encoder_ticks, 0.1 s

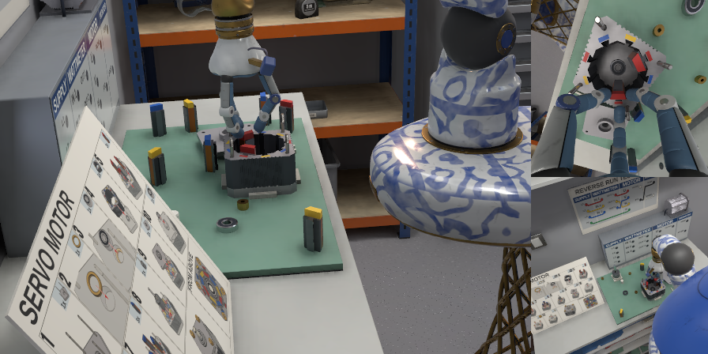R joints -35 21 -48 120 23 51 -26, 427 -30 100, -3 5 -100, 100 -2 -3, 24, tips 0 -23 146, 17 9 146, -15 9 146. Torso joints 536. Base. Camera 451 1180 583, -4 -90 -43, -100 7 -5
1652,2282,1502,3413,2311,2623,1752,24,0,-23,146,17,9,146,-15,9,146,536,0,0,2048

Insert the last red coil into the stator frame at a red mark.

1652,2261,1489,3412,2290,2638,1759,41,0,-29,146,25,14,146,-24,14,147,536,0,0,2048
